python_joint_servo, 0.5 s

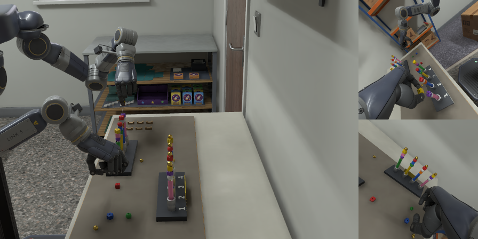R joints -91 -53 99 120 47 -79 19, 423 -318 890, 0 0 -100, 100 1 0, 14, tips 17 26 106, 17 68 108, 7 44 74, -10 40 66, -21 39 59. L joints 35 55 -50 102 81 -101 -36, 417 85 960, 0 0 -100, -2 100 0, 2, tips 15 -34 124, 16 -59 125, 7 -44 64, -10 -42 58, -22 -41 52. Torso joints 529. Base. Camera 631 -1271 1462, -1 92 -39, 100 0 -3
right.servo_j([-1.583, -0.923, 1.727, 2.098, 0.824, -1.384, 0.338])
right.gripper.move(0.014)
right.move_thumb(0.017, 0.026, 0.106)
right.move_index(0.017, 0.068, 0.108)
right.move_middle(0.007, 0.044, 0.074)
right.move_ring(-0.010, 0.040, 0.066)
right.move_little(-0.021, 0.039, 0.059)
left.servo_j([0.606, 0.967, -0.869, 1.778, 1.421, -1.767, -0.621])
left.gripper.move(0.002)
left.move_thumb(0.015, -0.034, 0.124)
left.move_index(0.016, -0.059, 0.125)
left.move_middle(0.007, -0.044, 0.064)
left.move_ring(-0.010, -0.042, 0.058)
left.move_little(-0.022, -0.041, 0.052)
torso.move(0.529)
base.move(0.000, 0.000, 0.000)

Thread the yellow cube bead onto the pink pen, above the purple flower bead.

right.move_thumb(0.017, 0.027, 0.106)
right.move_middle(0.007, 0.044, 0.073)
left.servo_j([0.594, 0.964, -0.871, 1.767, 1.425, -1.764, -0.638])
left.gripper.move(0.000)
left.move_thumb(0.016, -0.042, 0.122)
left.move_index(0.016, -0.053, 0.124)
left.move_little(-0.021, -0.041, 0.052)
